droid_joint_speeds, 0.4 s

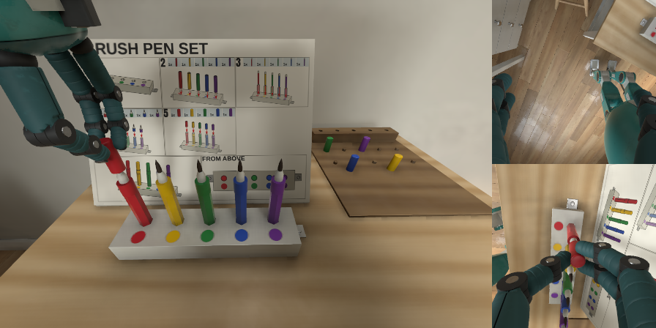R joints 89 25 -67 95 81 -97 100, 407 39 179, 7 -2 -100, 97 -24 7, 3, tips 0 -10 145, 12 10 146, -12 11 146. L joints 6 129 22 107 -47 94 -60, 313 358 418, 0 -1 -100, 1 -100 1, 126, tips 0 75 145, 12 -74 147, -12 -74 147. Torso joints 486. Base. Head -24 37. Camera 188 -36 277, 73 -33 -60, -41 -91 0

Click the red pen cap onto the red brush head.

[-0.08, -0.02, -0.06, -0.01, -0.08, 0.06, -0.01, 1.00, 0.000, 0.000, 0.000, 0.000, 0.000, 0.000, 0.000, 0.000, 0.000, 0.00, 0.00, 0.00, 0.00, 0.00, 0.00, 0.00, 0.00, 0.000, 0.000, 0.000, 0.000, 0.000, 0.000, 0.000, 0.000, 0.000, 0.000, 0.000, 0.000, 0.000, 0.00, 0.00]
